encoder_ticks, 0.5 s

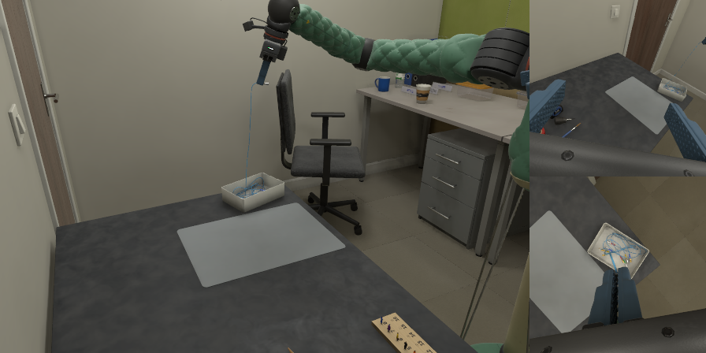R joints 121 103 -100 119 -104 101 51, 514 -723 392, 23 -24 -94, -63 -78 5, 4. L joints 48 35 -22 141 -111 71 15, 582 55 513, 48 -83 -29, -87 -49 -6, 110. Torso joints 714. Camera 1203 324 637, -50 -76 -41, -83 56 -2
3424,3215,909,3405,866,3199,2633,4,2598,2451,1803,3651,783,2859,2222,110,714

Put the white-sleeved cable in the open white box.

3428,3305,914,3443,852,3204,2581,5,2597,2451,1802,3649,783,2858,2220,110,714
